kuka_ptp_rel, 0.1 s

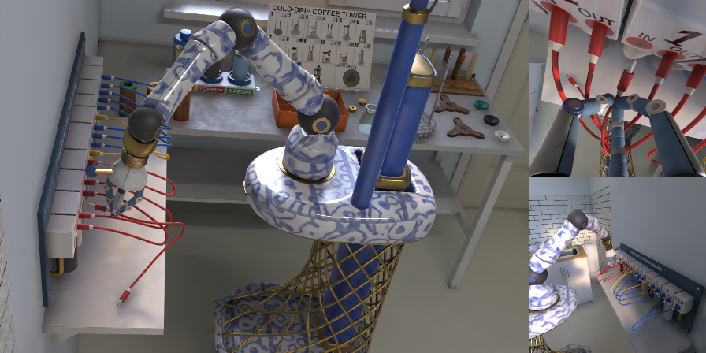R joints 1 42 43 91 -45 52 161, 562 239 171, 23 0 -97, -21 -98 -4, 1, tips 0 -14 145, 6 3 142, -5 3 142. Torso joints 562. Base. Camera 508 1518 1253, -17 -79 -59, -98 11 14

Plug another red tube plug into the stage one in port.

GRIP(0.0)
